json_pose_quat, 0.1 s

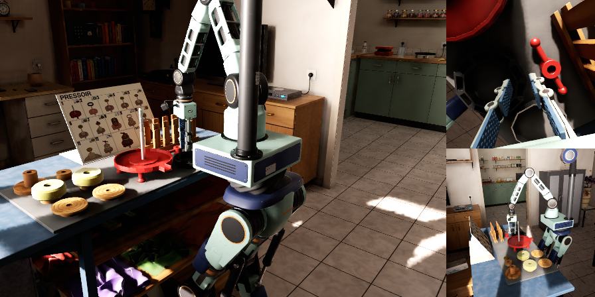R 419 -114 865, 1 0 -100, 95 -31 1, 36. Base. Camera -650 911 1363, 61 -72 -33, -76 -65 1
{"arm": {"position": [0.419, -0.114, 0.865], "rotation": [0.003, 0.808, 0.589, 0.003], "gripper": 0.036}, "base": [0.000, 0.000, 0.000]}

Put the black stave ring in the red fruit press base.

{"arm": {"position": [0.419, -0.114, 0.887], "rotation": [0.002, 0.808, 0.588, 0.003]}}
